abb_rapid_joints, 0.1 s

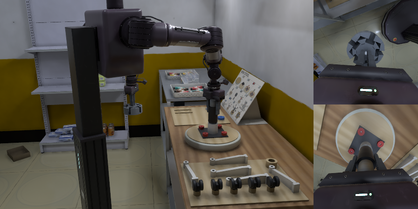R joints 84 8 -113 62 -66 5 134, 545 -52 170, 0 -1 -100, 21 -98 1, 49. L joints 76 91 -119 113 -49 -16 -121, 279 420 130, 0 0 -100, -73 -68 0, 9. Torso joints 849. Base. Camera -400 -1264 693, 43 85 -30, 89 -46 -3
T_ROB_R: MoveAbsJ [83.7,8.2,-112.9,62.3,-66.1,5.0,134.5], vmax, fine, tool0;
T_ROB_R: g_MoveTo 49.3;
T_ROB_L: MoveAbsJ [75.8,90.9,-118.5,113.1,-49.5,-15.6,-120.5], vmax, fine, tool0;
T_ROB_L: g_MoveTo 8.8;
Set_torso [848.9];
Set_base [0.0,0.0,0.0];

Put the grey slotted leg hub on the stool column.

T_ROB_R: MoveAbsJ [83.6,8.2,-113.0,62.2,-66.1,5.0,134.4], vmax, fine, tool0;
T_ROB_R: g_MoveTo 65.3;
T_ROB_L: MoveAbsJ [75.9,91.0,-118.4,113.2,-49.7,-15.6,-120.5], vmax, fine, tool0;
T_ROB_L: g_MoveTo 0.0;
